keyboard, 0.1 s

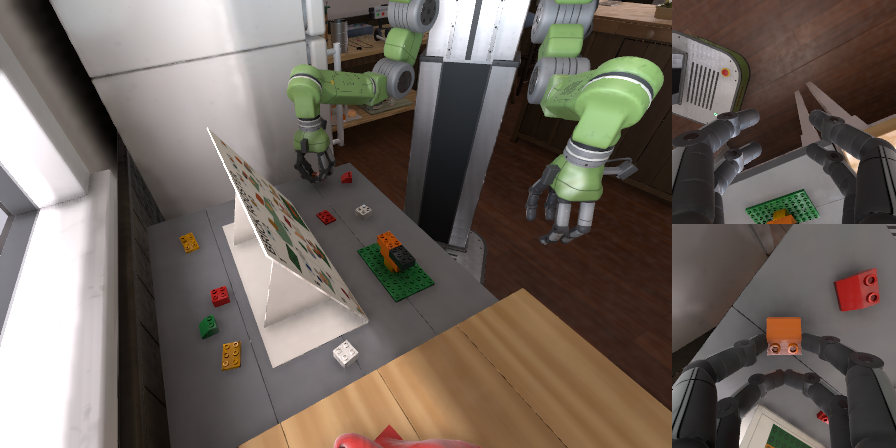R -85 519 796, 0 100 0, 94 0 -33, 25, tips 19 -20 146, 18 21 146, -18 5 141, -18 -5 141. L 383 440 469, 1 100 3, -4 3 -100, 46, tips 19 31 147, 18 -31 147, -18 -30 146, -18 31 146. Base. Camera 559, -3 66 75, 100 5 0

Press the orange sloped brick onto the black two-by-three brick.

R> d2 r5 s20 q2 x15 thumb 0 -1 1 index 0 2 1 middle 0 2 1 ring 0 -1 1 L> x1
